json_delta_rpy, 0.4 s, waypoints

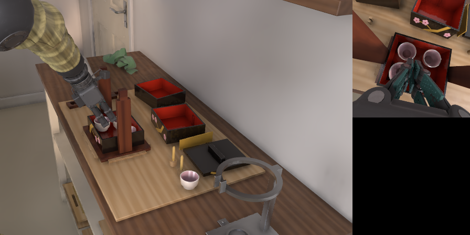R 580 50 945, 42 13 -90, 22 -97 -4, 4. Base. Camera 523 -967 1517, 23 84 -49, 97 -25 4

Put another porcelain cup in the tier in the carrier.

{"arm": {"position": {"x": -0.8, "y": 0.0, "z": -9.7}, "rotation": {"roll": 0.1, "pitch": 0.0, "yaw": 0.0}, "grip": 0.00}}
